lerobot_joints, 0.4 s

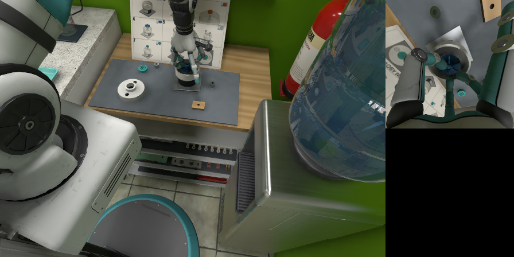R joints -1 57 87 -3 33 -111, 656 1 106, 4 -3 -100, -41 91 -5, 29, tips 0 -23 132, 112 -36 130, 13 18 133, -13 18 133, -112 -37 130. Torso joints 822. Base. Camera 2 -266 704, 52 19 -83, 36 -93 2
{"j1.pos": -0.8, "j2.pos": 57.4, "j3.pos": 87.4, "j4.pos": -3.3, "j5.pos": 32.7, "j6.pos": -110.5, "grip.pos": 18, "thumb_x.pos": 0.0, "thumb_y.pos": -22.7, "thumb_z.pos": 132.5, "index_x.pos": 112.1, "index_y.pos": -36.4, "index_z.pos": 129.7, "middle_x.pos": 13.0, "middle_y.pos": 17.7, "middle_z.pos": 132.6, "ring_x.pos": -13.2, "ring_y.pos": 17.9, "ring_z.pos": 132.7, "little_x.pos": -111.9, "little_y.pos": -36.5, "little_z.pos": 130.1, "t1.pos": 822.5, "forward.pos": 0.0, "left.pos": 0.0, "turn_left.pos": 0.0}

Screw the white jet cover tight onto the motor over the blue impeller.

{"j1.pos": -3.5, "j2.pos": 52.9, "j3.pos": 93.2, "j4.pos": -1.8, "j5.pos": 31.7, "j6.pos": -121.3, "grip.pos": 39, "thumb_x.pos": 0.0, "thumb_y.pos": -39.0, "thumb_z.pos": 140.8, "index_x.pos": 112.1, "index_y.pos": -36.5, "index_z.pos": 129.7, "middle_x.pos": 23.7, "middle_y.pos": 32.0, "middle_z.pos": 141.9, "ring_x.pos": -23.5, "ring_y.pos": 31.8, "ring_z.pos": 141.9, "little_x.pos": -112.6, "little_y.pos": -36.8, "little_z.pos": 129.6, "t1.pos": 822.4, "forward.pos": 0.0, "left.pos": 0.0, "turn_left.pos": 0.0}
